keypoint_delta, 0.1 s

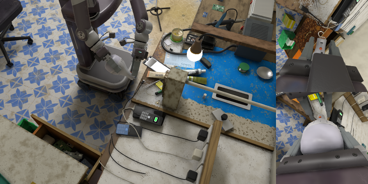R -95 900 708, 65 62 -44, 14 -66 -73, 89. L -14 927 699, -22 70 -68, 14 -67 -73, 44. Camera 1771, 1 85 53, 100 -1 0

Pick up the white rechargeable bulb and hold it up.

R500500500501495496499503505 L490505494498497499498498499
